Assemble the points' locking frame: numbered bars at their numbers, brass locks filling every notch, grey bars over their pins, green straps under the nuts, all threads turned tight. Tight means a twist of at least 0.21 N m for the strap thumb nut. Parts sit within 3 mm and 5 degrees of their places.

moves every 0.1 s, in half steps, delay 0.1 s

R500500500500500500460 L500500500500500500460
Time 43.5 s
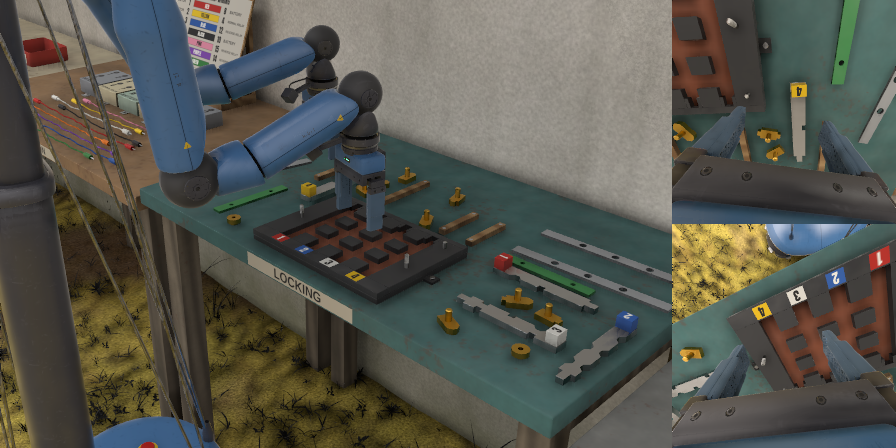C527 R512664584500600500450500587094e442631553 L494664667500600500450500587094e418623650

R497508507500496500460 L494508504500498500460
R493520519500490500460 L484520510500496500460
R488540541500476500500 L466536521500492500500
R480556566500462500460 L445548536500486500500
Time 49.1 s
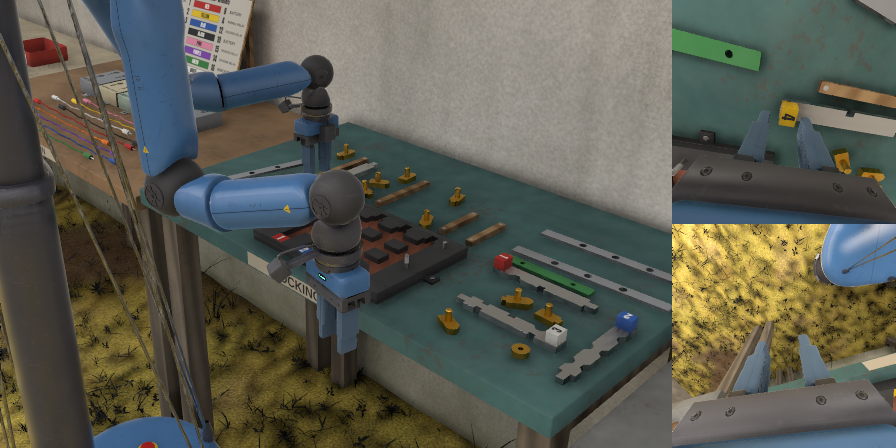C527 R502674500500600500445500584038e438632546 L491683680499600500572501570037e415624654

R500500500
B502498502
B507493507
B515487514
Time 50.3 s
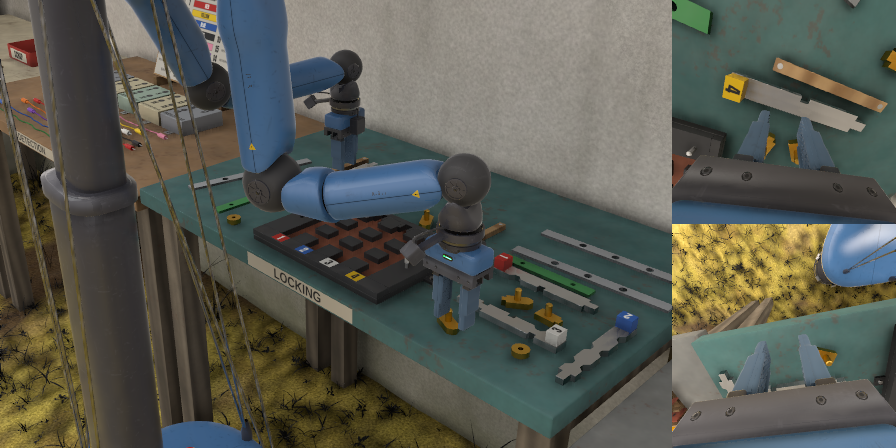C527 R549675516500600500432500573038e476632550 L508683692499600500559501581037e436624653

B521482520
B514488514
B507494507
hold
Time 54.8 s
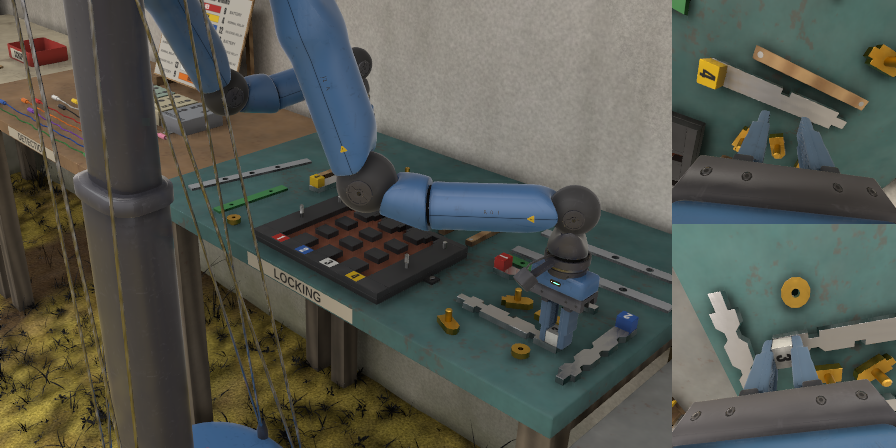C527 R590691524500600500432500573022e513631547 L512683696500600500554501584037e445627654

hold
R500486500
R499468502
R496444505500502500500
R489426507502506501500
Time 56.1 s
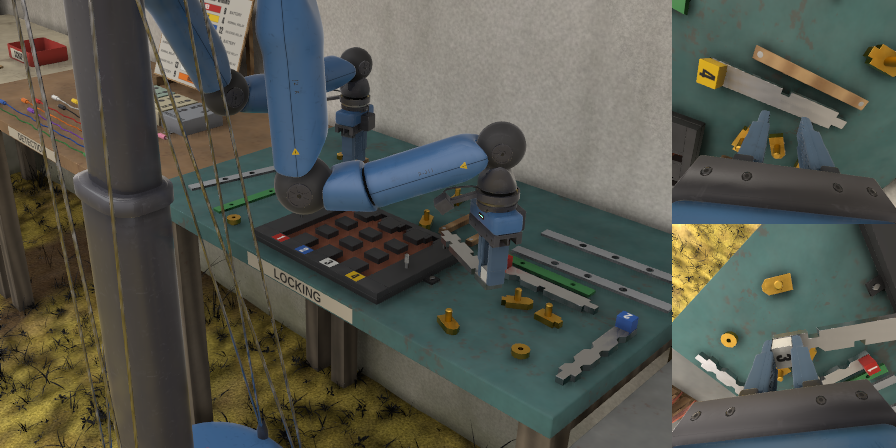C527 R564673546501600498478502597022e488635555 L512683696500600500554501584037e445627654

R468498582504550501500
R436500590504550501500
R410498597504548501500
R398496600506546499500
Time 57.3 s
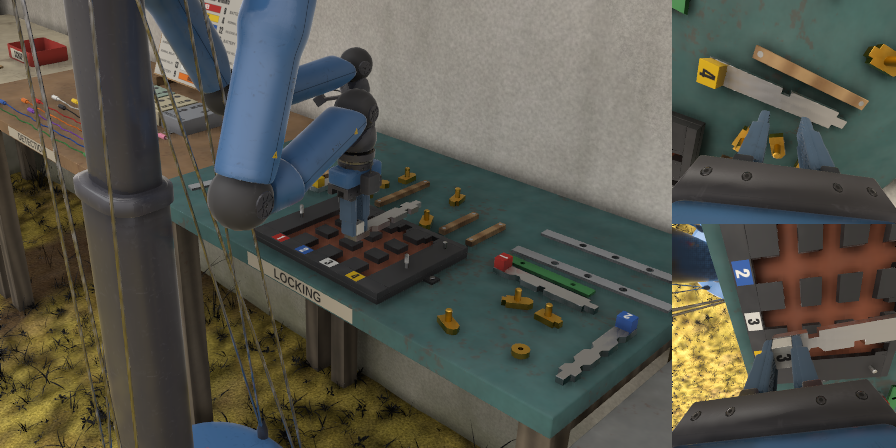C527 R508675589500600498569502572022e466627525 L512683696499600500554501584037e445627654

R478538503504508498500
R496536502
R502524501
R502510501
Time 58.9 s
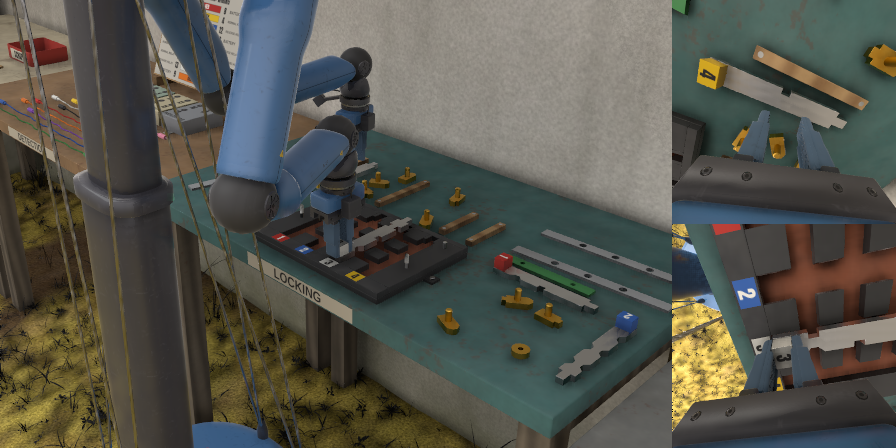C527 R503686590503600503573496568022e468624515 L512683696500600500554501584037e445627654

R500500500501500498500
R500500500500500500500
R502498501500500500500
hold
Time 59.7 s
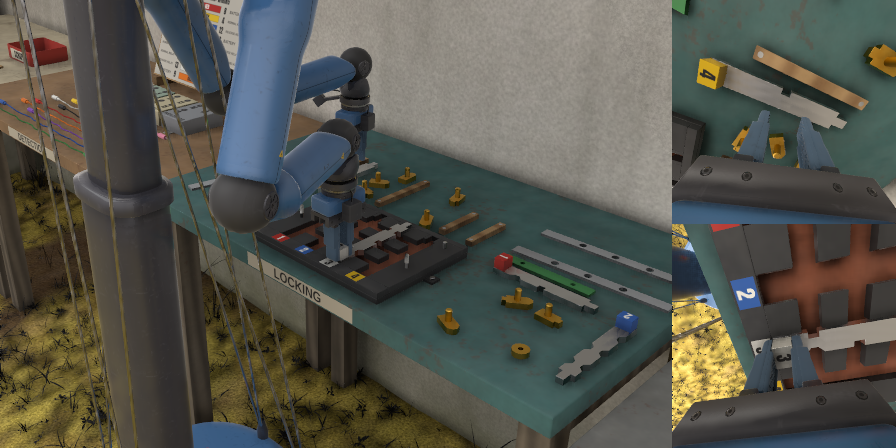C527 R503688590501600501573498568022e468624517 L512683696500600500554501584037e445627654

R502502501
hold
hold
hold
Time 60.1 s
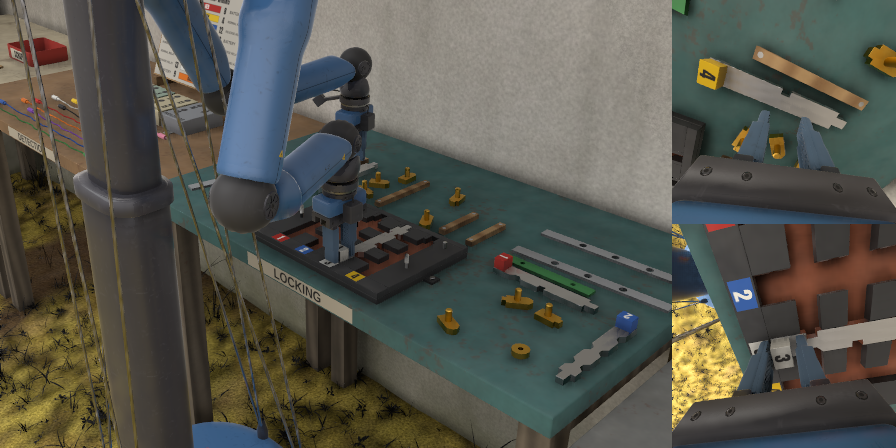C527 R503688590501600501574499568031e468625518 L512683696500600500554501584037e445627654

hold
hold
R500490497
R501474498500500500507
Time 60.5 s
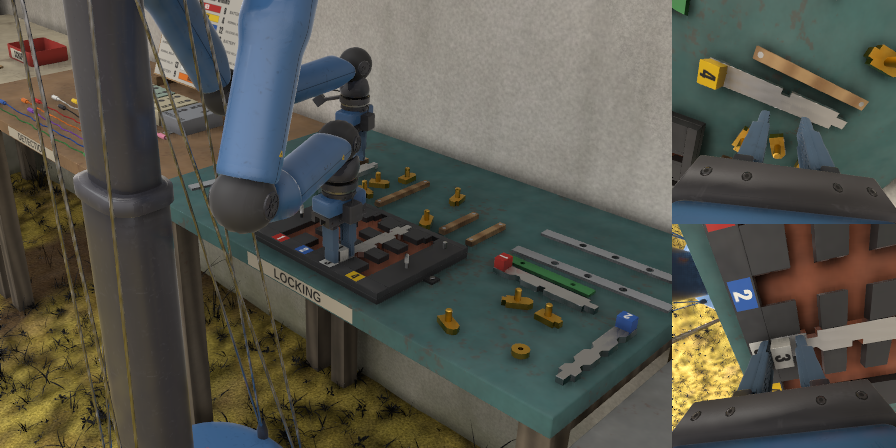C527 R503688590501600501574498568031e468625517 L512683696500600500554501584037e445627654

R514458501
R534450502
R567464499
R596484494
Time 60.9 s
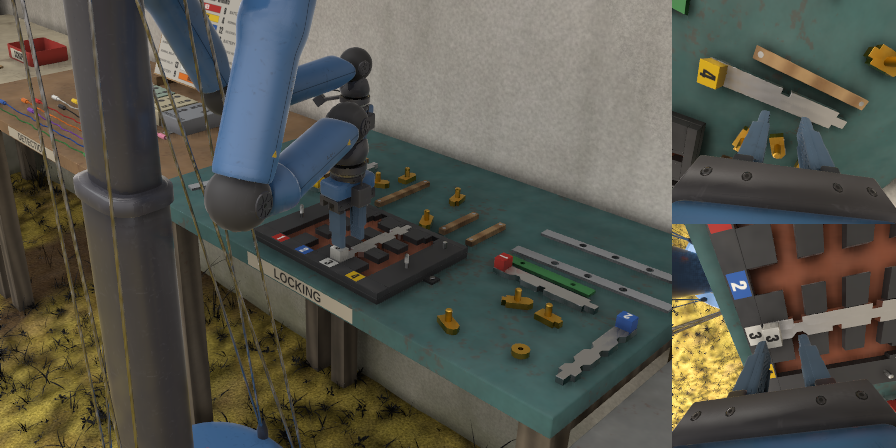C527 R509679590501600502574498568038e465626520 L512683696500600500554500584037e445627654

R613496480
R621500466
R626500454
R631500441
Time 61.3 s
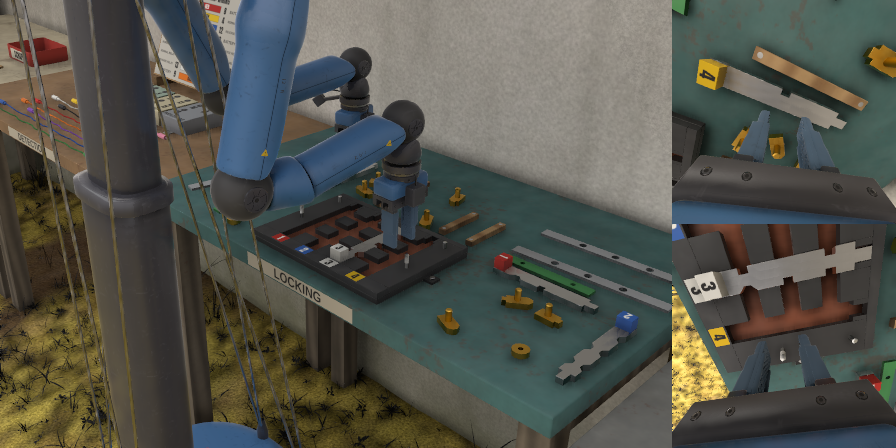C527 R534678585501600502574498568038e465631541 L512683696500600500554501584037e445627654

R626500431497500500500
R611500427
R585500427
R551500428498498499500
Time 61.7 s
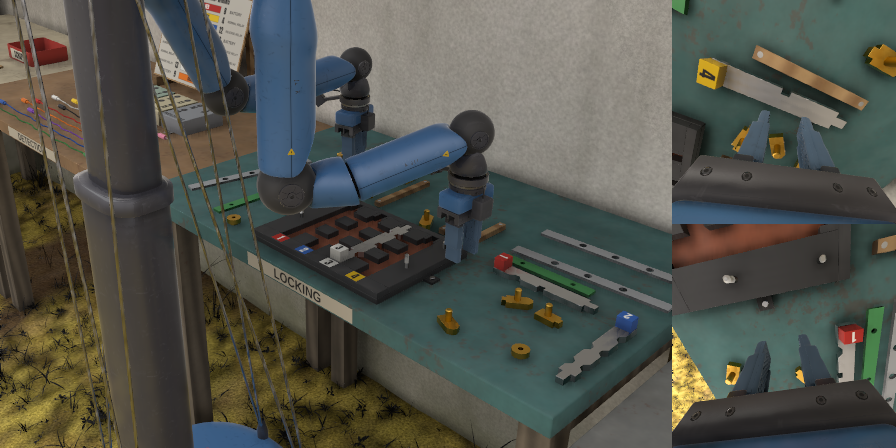C527 R560678570500600502574499568038e481635554 L512683696500600500554501584037e445627654

R546500432
R576500440
R603500447
R613500447
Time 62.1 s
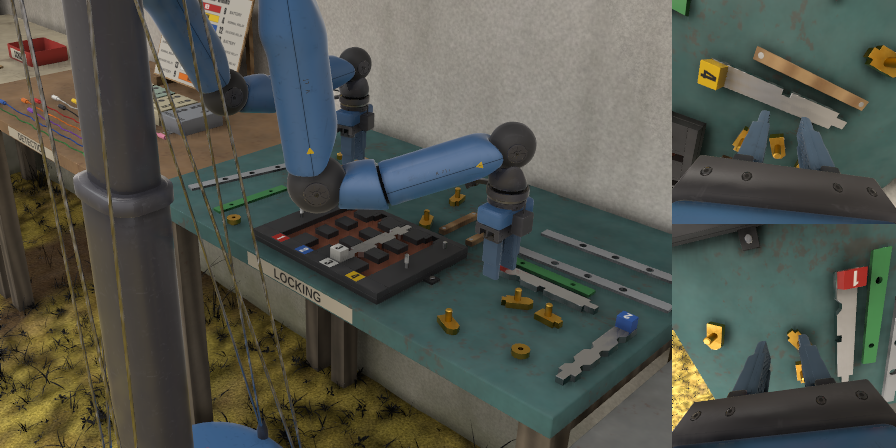C527 R575677556500600502573499568038e494635555 L512683696500600500554500584037e445627654

R613500447
R613500447
R611498447
R605498451498500499500
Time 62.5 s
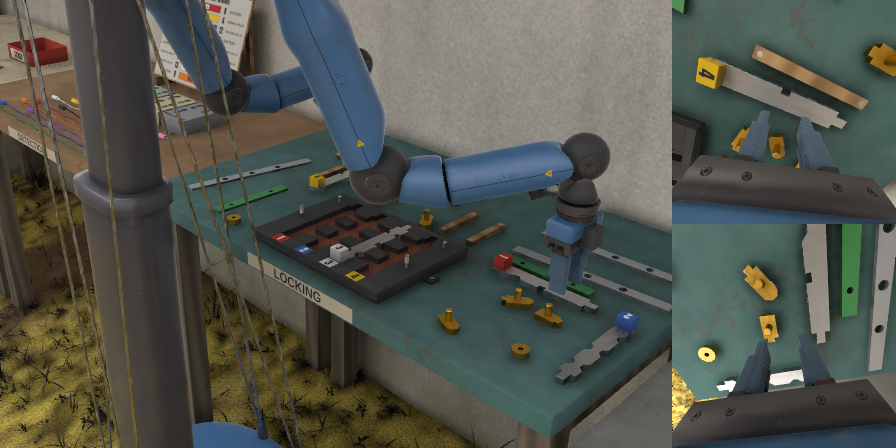C527 R601678544500600501573499568038e518629552 L513683696500600500554501584037e445627654

R593504456
R574516467
R550524478
R526524490
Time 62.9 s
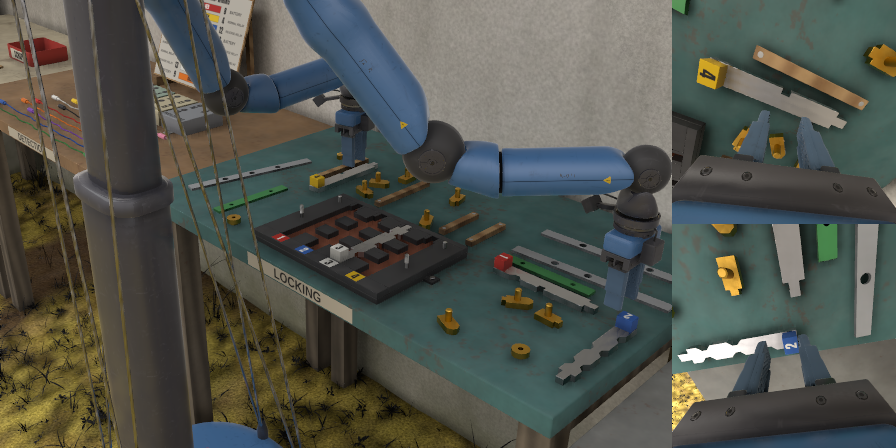C527 R619680535500600501573500568038e539618547 L512683696500600500554500584037e445627654

R510518497
hold
R499502502
hold
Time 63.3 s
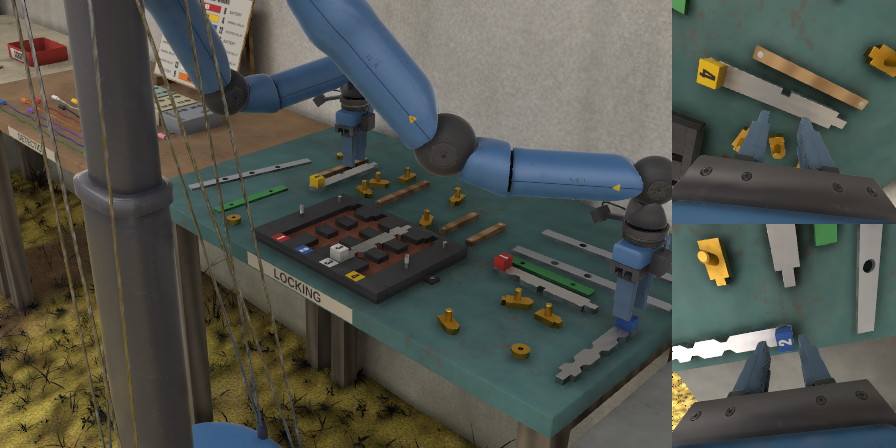C527 R621683534500600501573499568038e543615546 L512683696500600500554501584037e445627654

hold
R500520500
R499536502
R499532502
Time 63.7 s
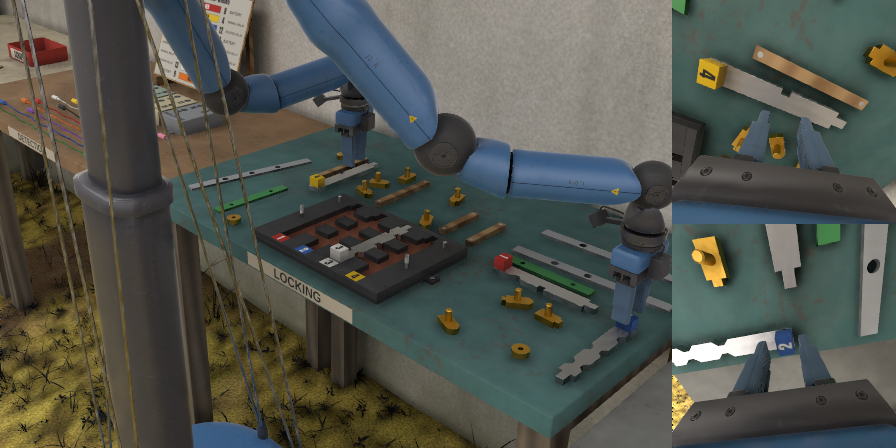C527 R621686534500600501573499568038e543615546 L512683696500600500554501584037e445627654

R500520500498500499462
R500512500
R500506500
R500502500
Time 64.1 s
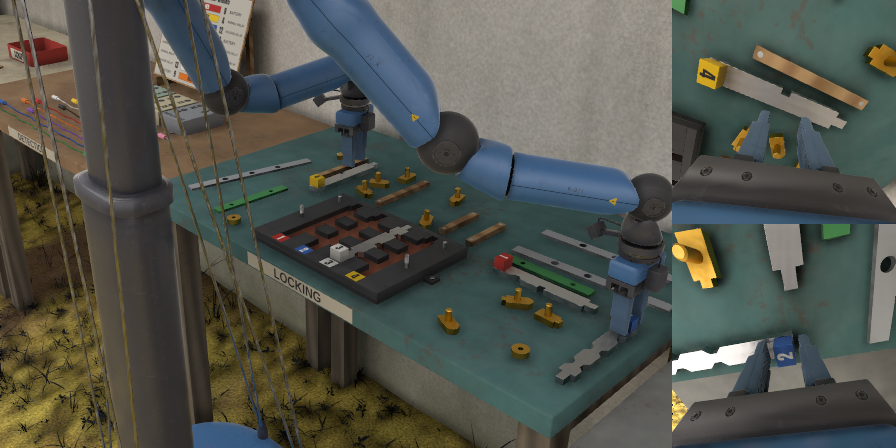C527 R621691534501600500573500568035e544614546 L512683696500600500554501584037e445627654

hold
hold
R498500499500500500500
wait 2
R500486500
R497470500
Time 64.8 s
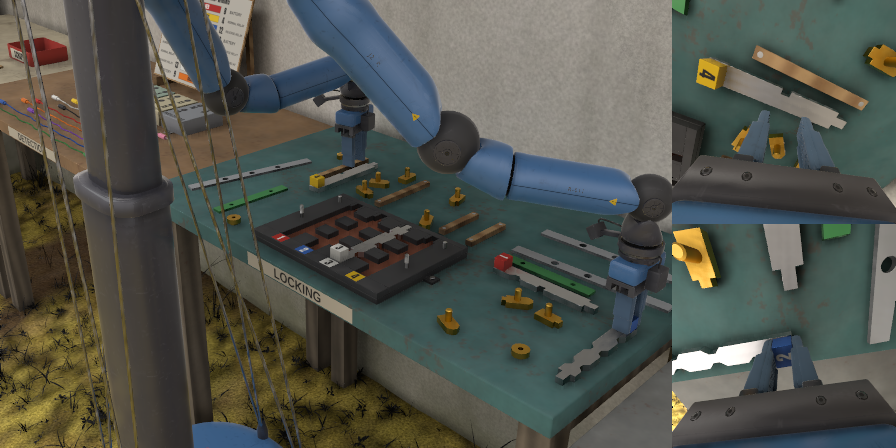C527 R622691534500600500573500568022e544614546 L512683696500600500554501584037e445627654

R497444500499496502500
R492424504499490502500
R474426513499474502500
R453442524499458502500
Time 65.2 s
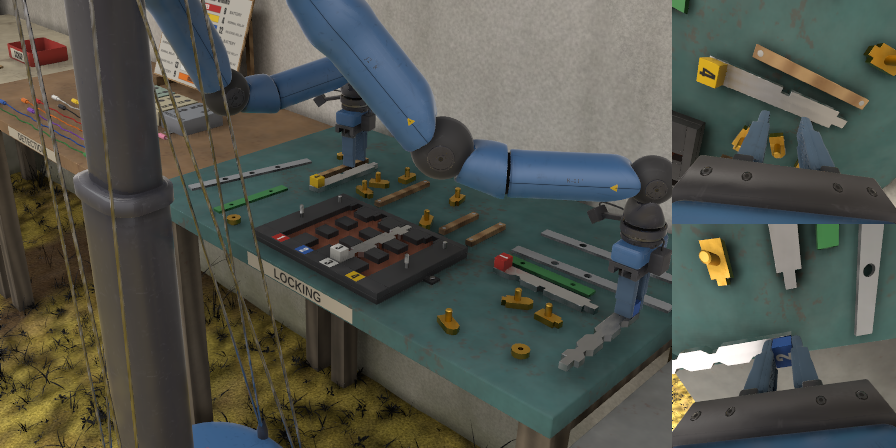C527 R621681535501600501571499571022e541616547 L513683696499600500554501584037e445627654

R430466537497444500500
R412486547499434502500
R398496555498430503500
R393496555498430503500
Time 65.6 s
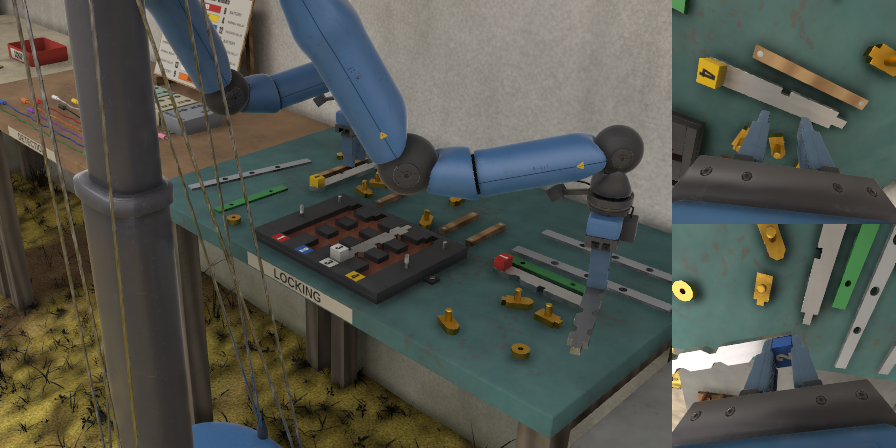C527 R606673542501600501536499593022e527626551 L512683696499600500554501584037e445627654

R390496556499432502500
R390496558499432502500
R390498558497432500500
R396498558497432500500
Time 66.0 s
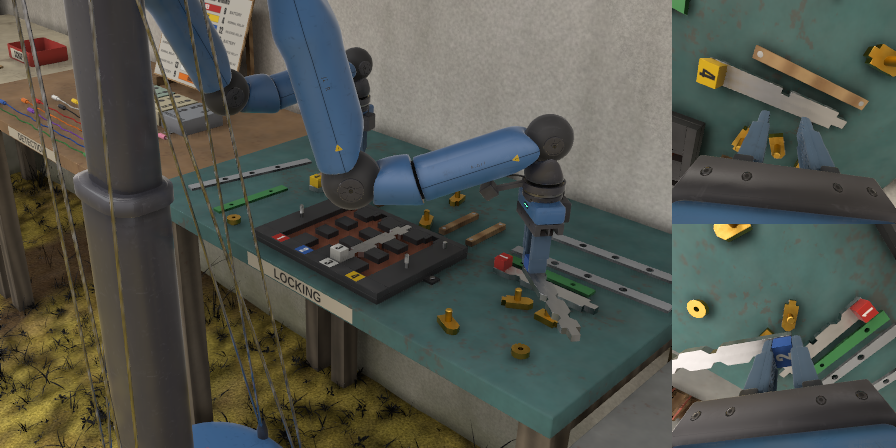C527 R582673555500600501483499598022e504633555 L512683696499600500554501584037e445627654

R414498560497430500500
R438498566497430500500
R461498579500432500500
R472498590500432500500
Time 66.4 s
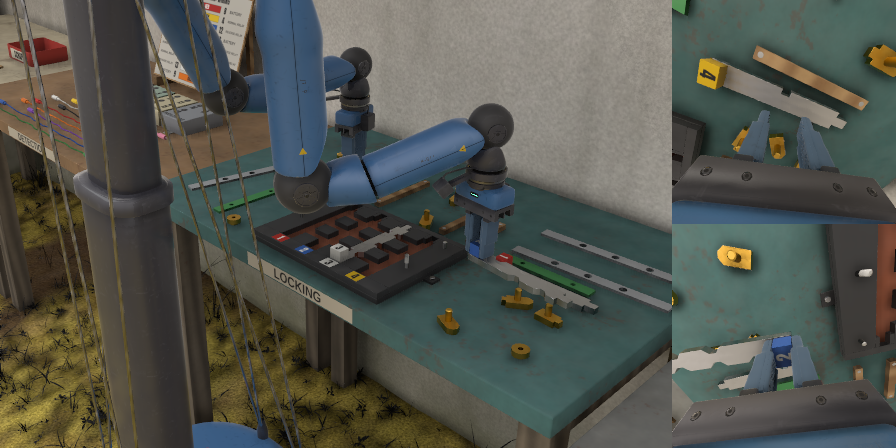C527 R563673568500600500434500575022e487635556 L512683696500600500554501584037e445627654

R461496601498430499500
R437496608500430497500
R397496602500432497500
R362496587500434497500
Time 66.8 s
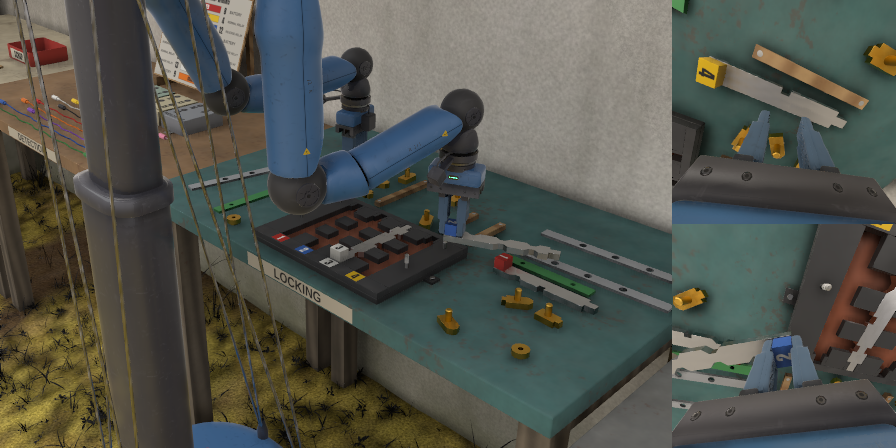C527 R553673590499600500405499531022e484635554 L513683696499600500554501584037e445627654

R348496566501436498500
R350498547503440500500
R356498527503442500500
R363498506500440500500
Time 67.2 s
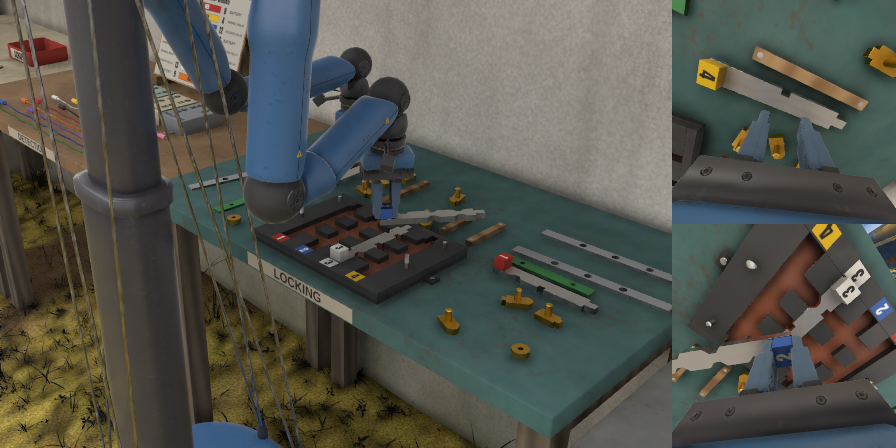C527 R521673605500600500402500481022e477634542 L512683696500600500554501584037e445627654

R379500491500440500500
R408506484503446500500
R441518484503458500500
R471534492501478498500
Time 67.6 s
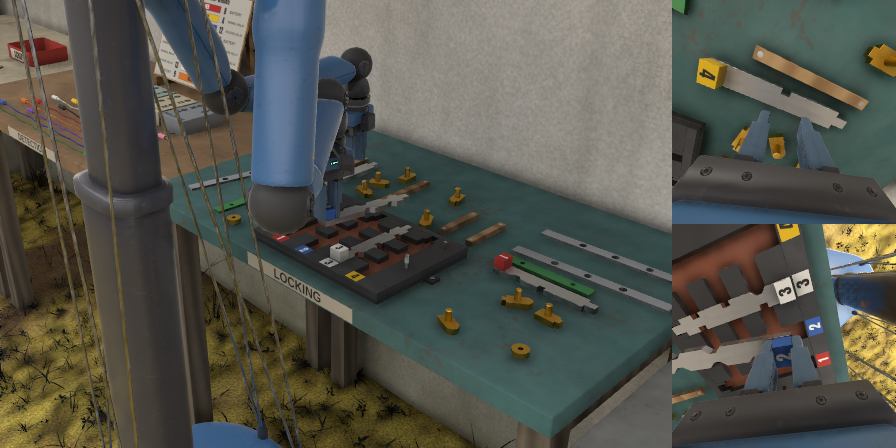C527 R495674603500600499420500440022e481630526 L512683696499600500554501584037e445627654

R488538499501492498500
R499530502
R502516501
R500504500
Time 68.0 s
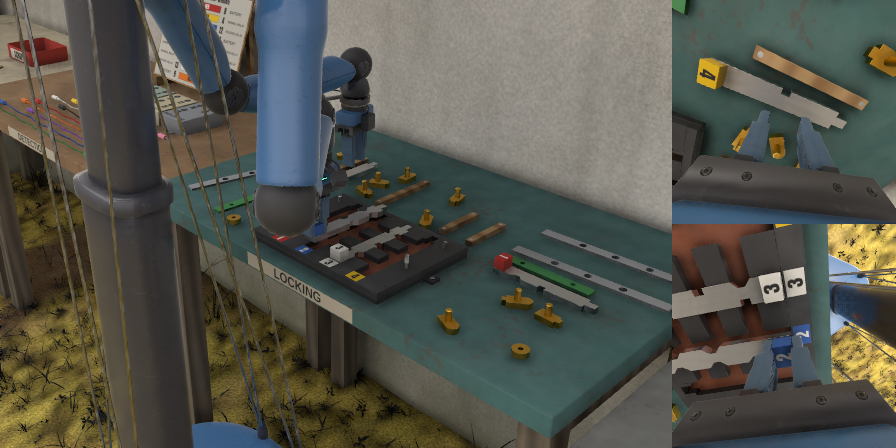C527 R491682602499600499427499432022e483629523 L512683696500600500554501584037e445627654

hold
hold
R500496500502500497500
hold
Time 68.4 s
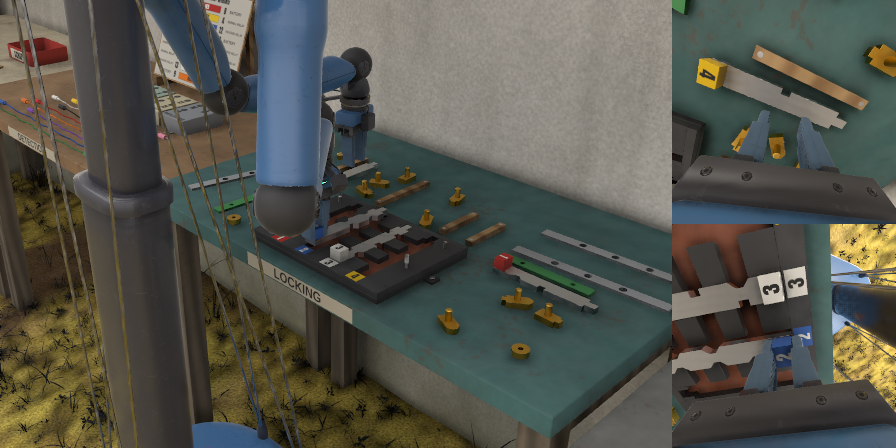C527 R491683602499600499427499432022e483629523 L512683696500600500554501584037e445627654

hold
R500500500505500494500
R500504500508498493500
R500506500507498495500
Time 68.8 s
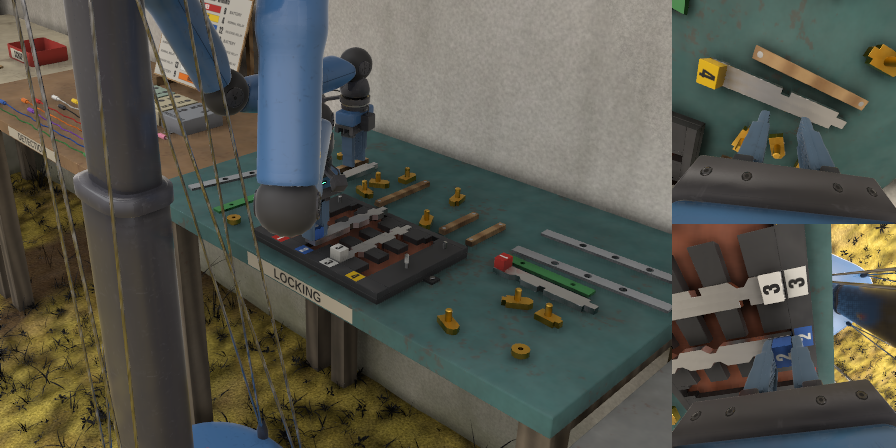C527 R491683602501600500427501432022e483629522 L512683696500600500554501584037e445627654

R500506500504500495500
R500504500
R500502500
R500502500500500500500
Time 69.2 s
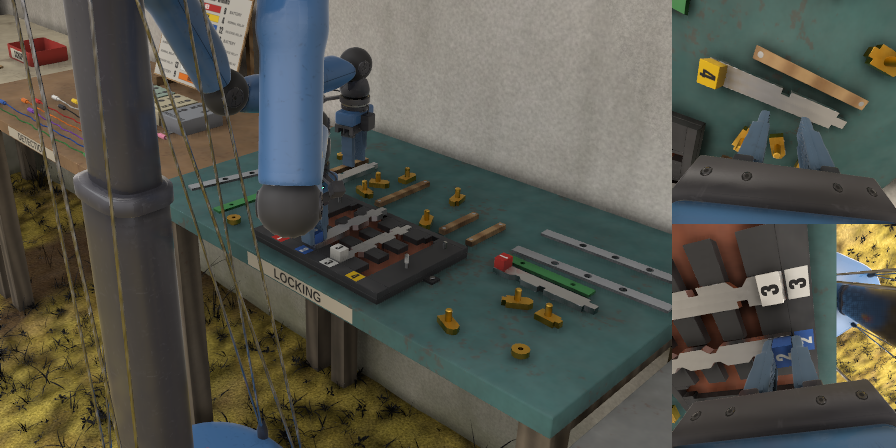C527 R491685602503600503428504431022e484628521 L512683696500600500554501584037e445627654

R500500500499500502500
R502498501
hold
hold
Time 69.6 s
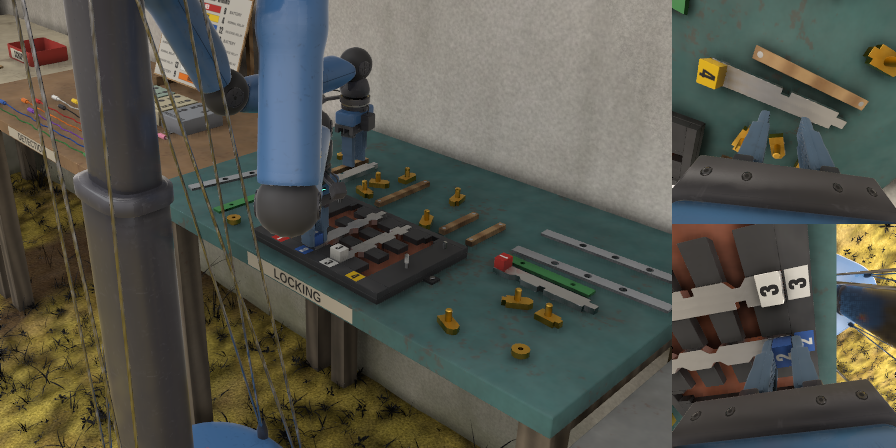C527 R491686602501600501427501431022e483629522 L512683696500600500554501584037e445627654

R499500502
R499506502500498500510
R499506502500498500509
R499502502
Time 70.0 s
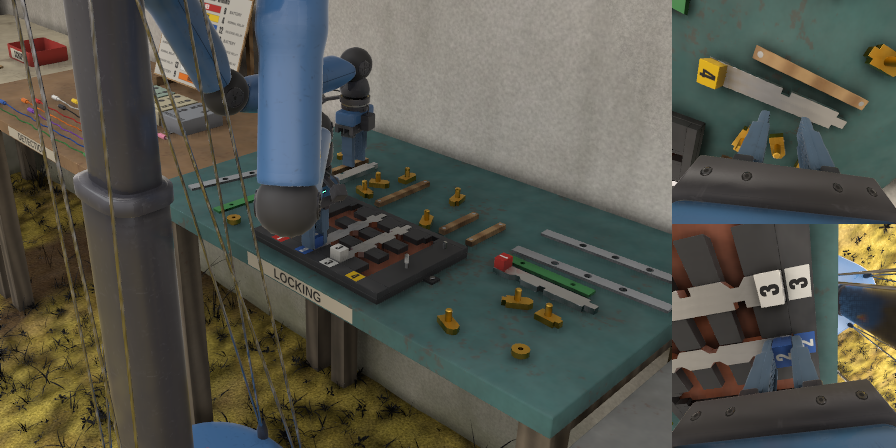C527 R491688602500600500428500431022e483629522 L512683696500600500554501584037e445627654

hold
hold
hold
hold
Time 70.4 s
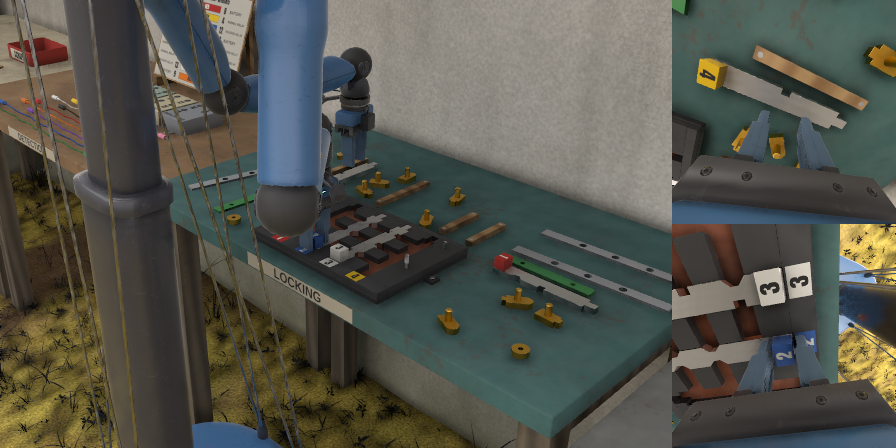C527 R491688603501600501428501431031e483629522 L512683696500600500554501584037e445627654

hold
hold
R500486500 L494486501
R502472501500500500507 L483472502500496500500
R516458505500506500500 L462464503500492500500
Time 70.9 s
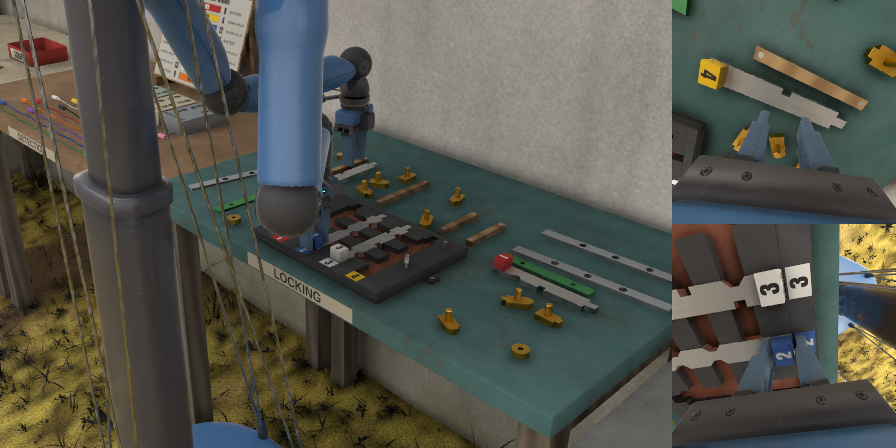C527 R491687602501600501428502431031e483629522 L512682696500600500554500584037e444627654

R534452512500514500500 L438462507500488500500
R566466519500526500500 L412474512500480500500
R599486520500536500500 L391492516500474500500
R623496508498548499500 L385502516500470500500
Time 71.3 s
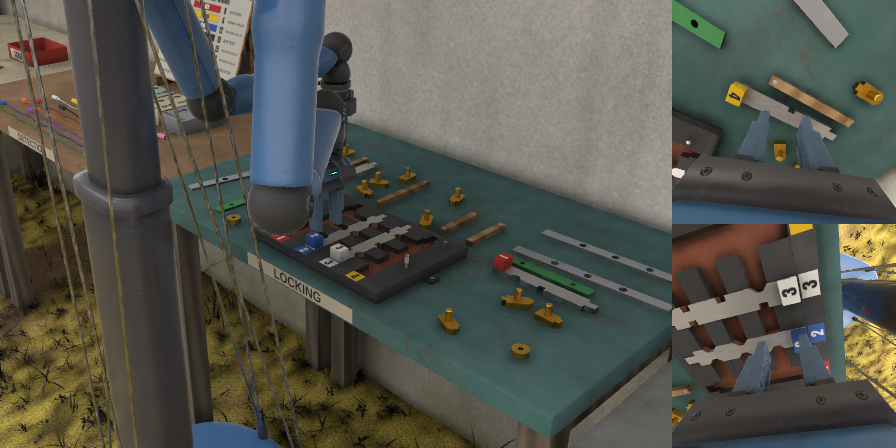C527 R499678605501600501421501439038e479631528 L499674698500600500545500589037e435631651

R638498497498556499500 L385502516499468502500
R642500482500562500500 L384500515499468502500
R642500469500566500500 L381500515502468501500
R630500458498570499500 L388500513502472501500
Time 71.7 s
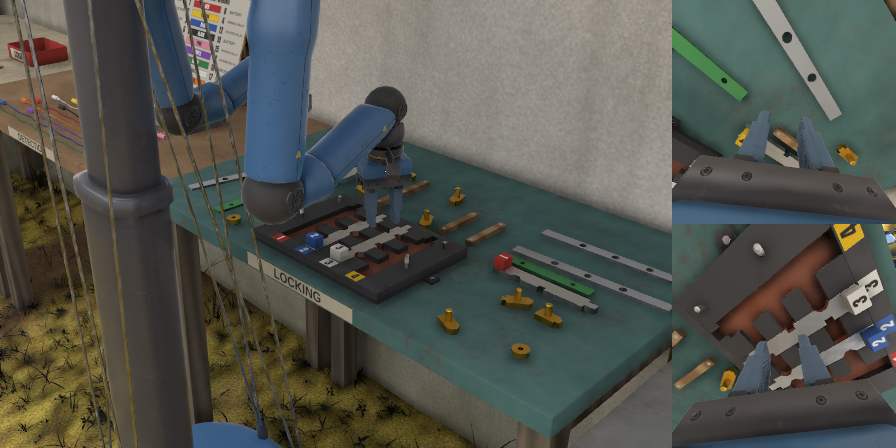C527 R528678605500600501403500476038e477634544 L473675701501600499523500597037e421634643

R615500451498570499500 L404500511500478503500
R596500446498570499500 L431502509500486503500
R580500444498568499500 L457502507500492500500
R586500456498564499500 L479500504500496500500
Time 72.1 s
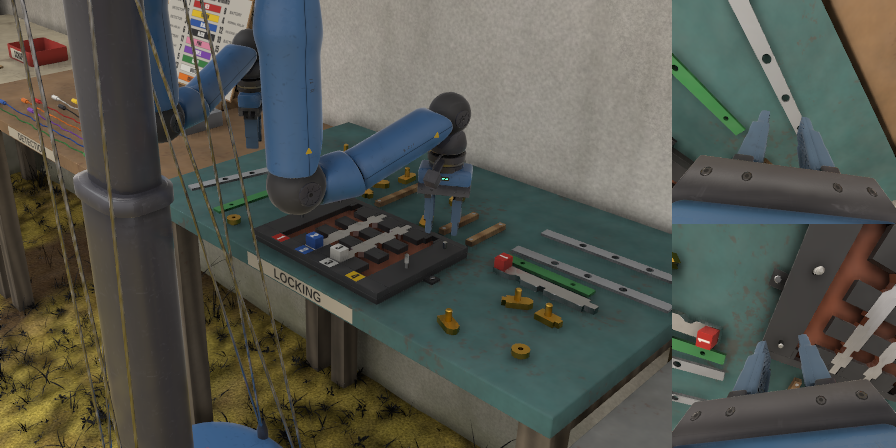C527 R554677594500600501404500529038e486635555 L452675704500600500506500600037e414635636

R602502471498558499500 L493500502
R595512480500546500500
R574522487500532500500
R545524492498520499500
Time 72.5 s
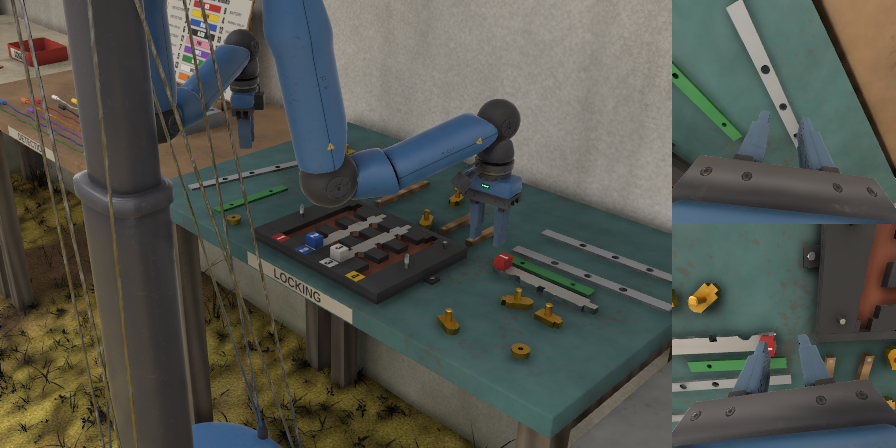C527 R574679587500600500425499566038e500634560 L449675704501600500504500600037e413635635

R521522496500510497500
R504514498
hold
hold
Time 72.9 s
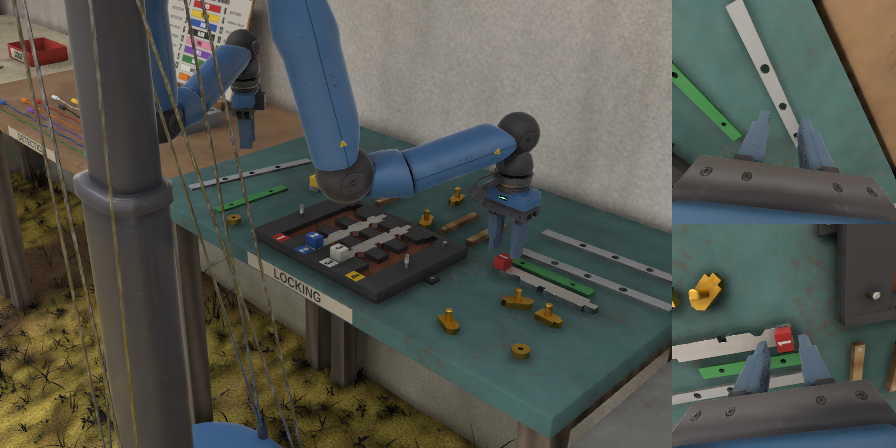C527 R580683586500600500432500573038e505633561 L449675704500600500504500600037e413635635

hold
R502500501
hold
hold
